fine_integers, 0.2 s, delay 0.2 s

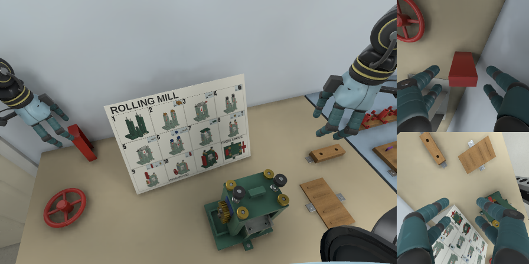R 333 -398 1130, 0 0 -100, -87 50 0, 43, tips 18 -30 131, 19 30 131, -19 30 131, -19 -30 131. L 607 278 1013, 5 -17 -98, 96 27 0, 76, tips 19 46 131, 19 -46 131, -19 -46 131, -19 46 131. Base. Camera 126 -22 1480, 60 -17 -78, -28 -96 0
33334,-39846,113034,-15713,27156,-5,4338,1822,-2974,13101,1857,2984,13079,-1857,2984,13087,-1857,-2994,13084,60717,27763,101288,18098,23911,-1587,7552,1850,4578,13081,1857,-4595,13141,-1857,-4552,13097,-1857,4565,13122,0,0,0

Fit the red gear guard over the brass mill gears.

33336,-39832,113039,-15712,27153,5,4377,1823,-2995,13104,1857,3018,13083,-1857,3043,13091,-1857,-3053,13088,60895,27654,98037,18319,23760,-1597,7593,1851,4592,13081,1857,-4626,13139,-1857,-4585,13095,-1857,4566,13106,0,-2,1
